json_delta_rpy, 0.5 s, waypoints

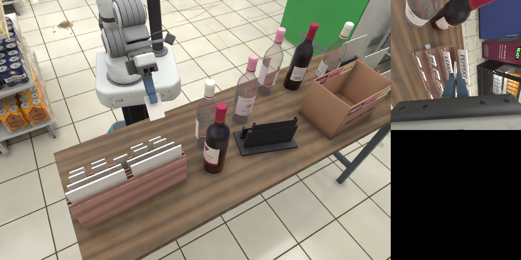R 453 86 294, 56 12 -82, 80 18 57, 4. Camera 1011 76 822, -62 15 -77, 21 98 2

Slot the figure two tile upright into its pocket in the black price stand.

{"arm": {"position": {"x": -19.4, "y": 157.2, "z": 80.8}, "rotation": {"roll": 19.4, "pitch": -3.4, "yaw": 0.5}, "grip": 0.00}}
